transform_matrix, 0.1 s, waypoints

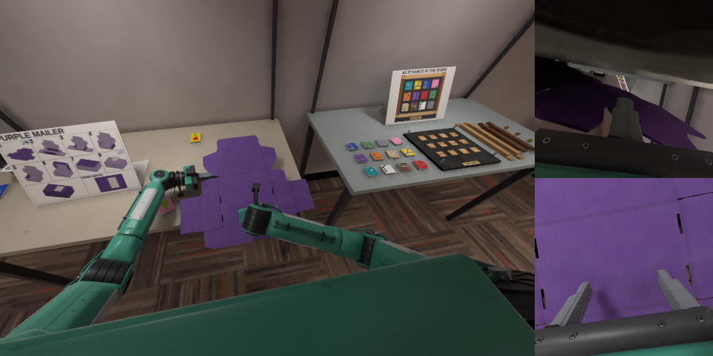R 498 -21 821, 62 1 -79, 4 -100 2, 90. L 702 143 827, 20 -95 -25, 98 21 -1, 0. Base. Camera 131 -12 1449, 63 -11 -76, -17 -99 0
right matrix: 0.786 0.043 0.616 0.498 0.047 -0.999 0.010 -0.021 0.616 0.020 -0.788 0.821; gripper: 0.090
left matrix: -0.061 0.978 0.199 0.702 0.247 0.208 -0.946 0.143 -0.967 -0.009 -0.254 0.827; gripper: 0.000
base: 0.000 0.000 0.000

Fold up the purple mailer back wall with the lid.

right matrix: 0.785 0.044 0.618 0.534 0.046 -0.999 0.011 -0.022 0.617 0.020 -0.786 0.803
left matrix: -0.061 0.978 0.199 0.703 0.246 0.208 -0.947 0.143 -0.967 -0.008 -0.254 0.827
base: -0.001 -0.001 0.000
